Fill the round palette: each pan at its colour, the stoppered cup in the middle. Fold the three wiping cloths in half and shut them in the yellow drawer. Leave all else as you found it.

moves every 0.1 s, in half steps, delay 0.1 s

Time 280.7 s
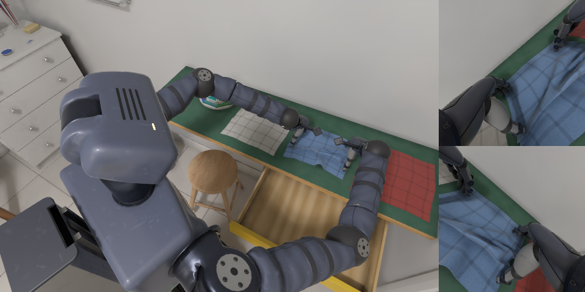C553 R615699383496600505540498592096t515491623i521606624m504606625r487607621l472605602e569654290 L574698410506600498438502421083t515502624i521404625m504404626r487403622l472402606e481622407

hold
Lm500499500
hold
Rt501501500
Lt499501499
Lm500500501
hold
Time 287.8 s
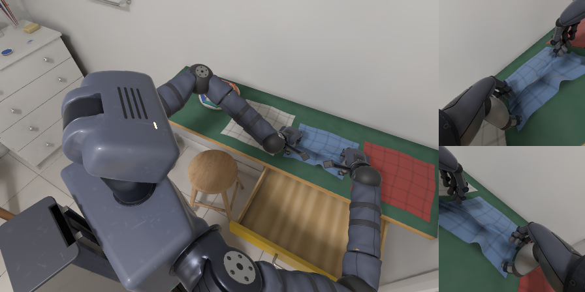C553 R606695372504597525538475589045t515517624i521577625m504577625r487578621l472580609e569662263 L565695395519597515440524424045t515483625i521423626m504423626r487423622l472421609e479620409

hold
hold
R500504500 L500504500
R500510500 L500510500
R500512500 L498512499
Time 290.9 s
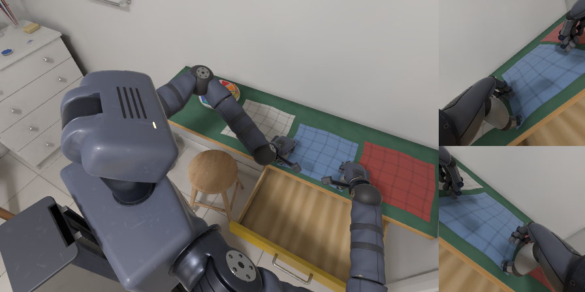C553 R602697358504597525538475589046t516517624i521577625m504577625r487578621l472580609e567662249 L557697385520597515440524424045t515483624i521423626m504423626r487423622l472421609e480621408

R504484505497500501500t498484499l500505500 L502482504496500502500t500518499
R511486516493500503500t499489499l500502500 L513484517495500504500t500512499i500497500
R517492530490500505500t500503500r500501500 L522492528492500505500t500496500
R521498537488500504500t501509500 L525500535490500508500t500490500
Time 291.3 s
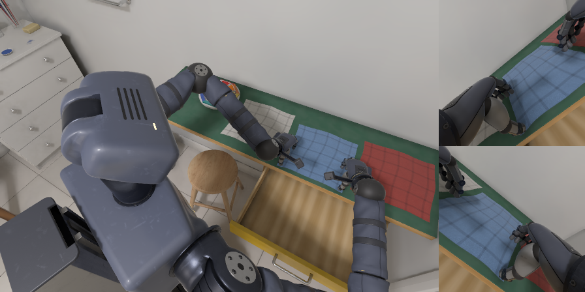C553 R603694360502598522539479590068t514500624i521583625m504583625r487583621l472586609e568661252 L559694386518598513439521423070t515501624i521416625m504417625r487416622l472414609e479619409

R521498537488500504500 L527502536490500508500t500490500e495498504
R520500536490500505500t501505500 L526500533490500508500e496494502
R518500535490500505500 L526498530491500506500e500500500
R520498536488500504500 L526498530491500506500e501500498
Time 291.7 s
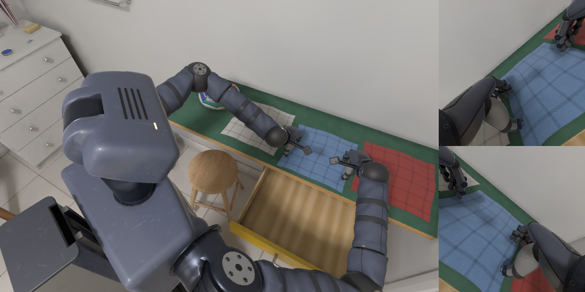C553 R607694367499599514539488591060t515509624i521583625m504583625r487584621l472586609e571660264 L563694393512599506439512422059t515491624i521417625m504417625r487416622l472414609e478619410

R520500536489500502500 L525502532490500508500
R519504533489500502500 L525504532491500506500
R517506530491500504500 L521506527492500505500
R508510517 L511512516495500504500
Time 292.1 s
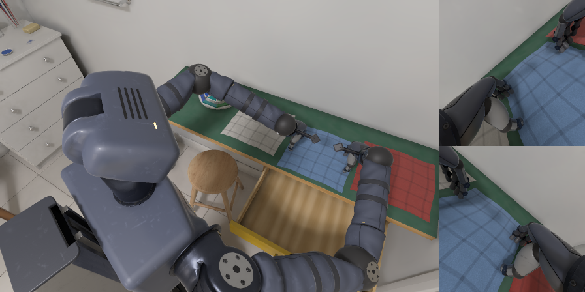C553 R612695376495600505539498592059t515510624i521583625m504583625r487584621l472586609e571656278 L569695400506600498438502421059t515490624i521417625m504417625r487416622l472414609e479620409

R502514504 L504514505
R501510498 L500510500
hold
hold
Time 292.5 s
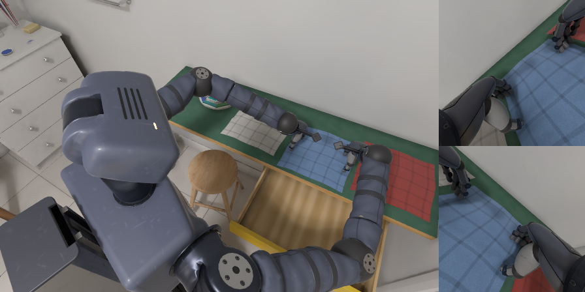C553 R612697377494600503539499592059t515510624i521583625m504583625r487584621l472586609e571655282 L570697402505600497438500421059t515490624i521417625m504417625r487416622l472414609e479623408

hold
R500502500 L500502500
R500506500 L499504497
R500508500497500501500 L499506497
